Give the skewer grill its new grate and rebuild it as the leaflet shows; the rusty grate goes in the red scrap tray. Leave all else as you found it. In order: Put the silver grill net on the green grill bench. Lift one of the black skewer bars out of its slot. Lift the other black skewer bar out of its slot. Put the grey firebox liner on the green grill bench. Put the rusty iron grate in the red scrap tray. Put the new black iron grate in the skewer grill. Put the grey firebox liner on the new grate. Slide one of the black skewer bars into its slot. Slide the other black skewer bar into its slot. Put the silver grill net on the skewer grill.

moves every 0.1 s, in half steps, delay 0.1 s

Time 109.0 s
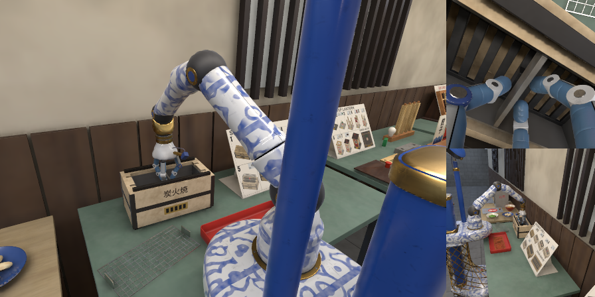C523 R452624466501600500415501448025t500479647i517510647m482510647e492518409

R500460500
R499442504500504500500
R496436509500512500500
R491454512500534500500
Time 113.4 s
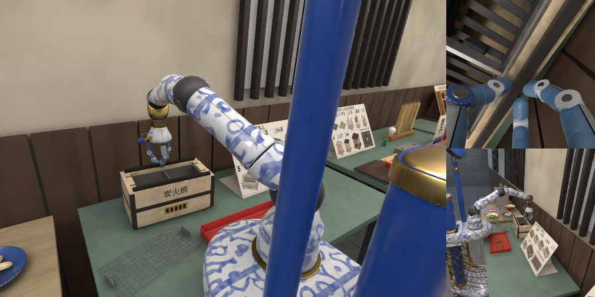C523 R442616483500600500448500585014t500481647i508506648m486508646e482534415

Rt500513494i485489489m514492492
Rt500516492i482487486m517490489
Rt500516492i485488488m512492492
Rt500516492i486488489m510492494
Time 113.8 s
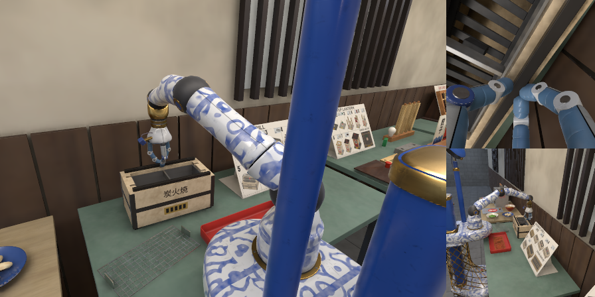C523 R442616483500600500448500585006t500482646i504505645m492505643e482534415

Rm512492492
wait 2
R500494500498498498500
R498490500495494497500
R498490500493494496500i487488490
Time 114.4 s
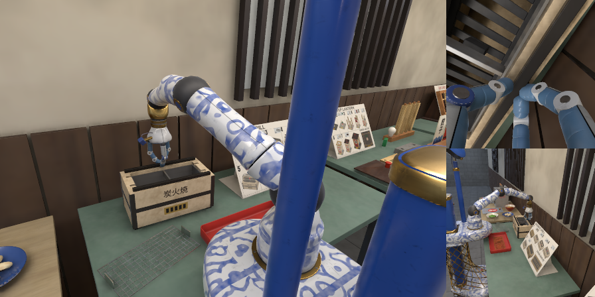C523 R442615483501600499447502585006t500482646i504505645m492505643e483535416

R500490498493496494500
hold
R500494498498498500500
hold
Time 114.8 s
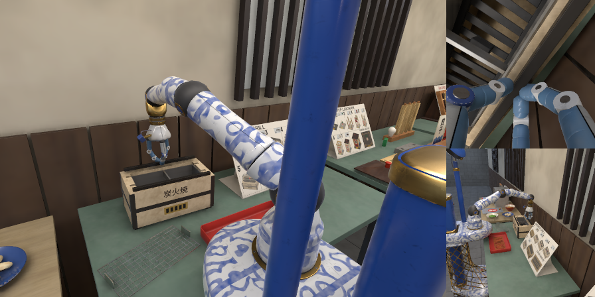C523 R442614482503600495445506583006t500482646i504505645m492505643e483537418

hold
R504498493505502503500i488487490
R508498483511502508500
R514498470516502512500
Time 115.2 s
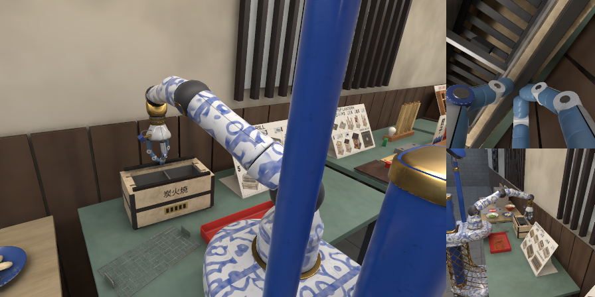C523 R442614482502600496445505583006t500482646i504505645m492505643e483535416

R517498467518504514500
R514498470516504512500
R513498478511502506500
R507504487505500503500
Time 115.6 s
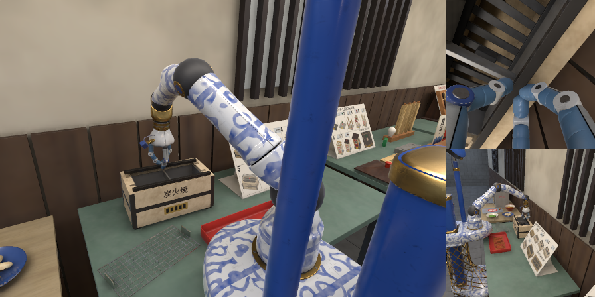C523 R445614476493599509447488584006t500482646i504505645m493505643e485520403

R503510496
R507508504t500517491i489487490
R515504505
R515506499500500498500
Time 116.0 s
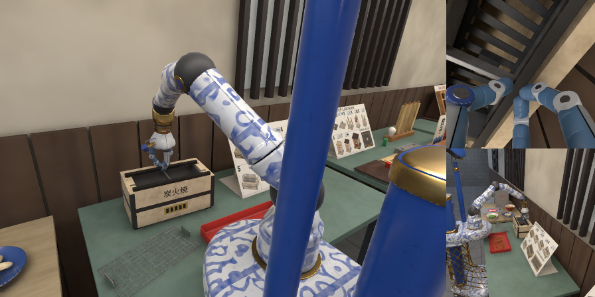C523 R446616475491599511447486584006t500482646i504505645m493505643e486519403

R508504491499500496500
R499504494490500490500
R492502498479500485500
R493504505477500485500
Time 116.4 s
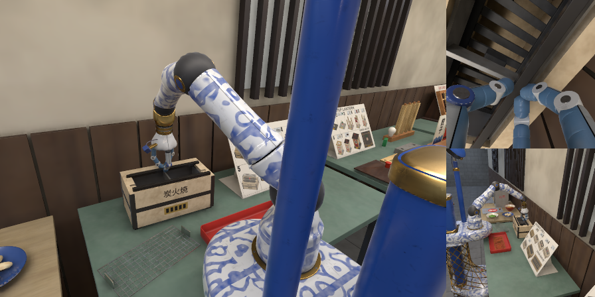C523 R448617474495600508447490584006t500483646i504506645m493506643e485521403

R496502507480500488500t499516492i489485490
R499500506488500491500
hold
hold
